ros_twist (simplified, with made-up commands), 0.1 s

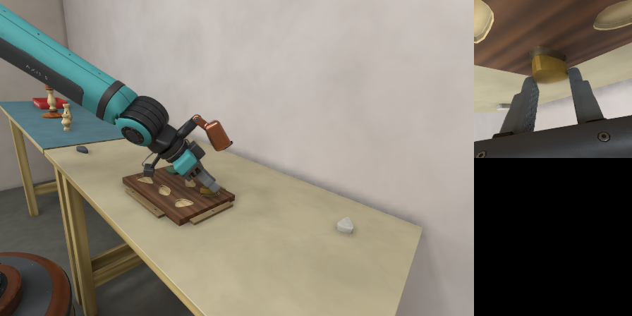R 531 -437 45, 60 -38 -70, 53 85 0, 33. Camera 105 -822 327, 76 56 -34, 62 -78 9

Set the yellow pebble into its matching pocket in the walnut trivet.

twist: {linear: {x: 0.002, y: 0.003, z: -0.018}, angular: {x: 0.00, y: 0.00, z: 0.00}}
gripper: {position: 0.030}
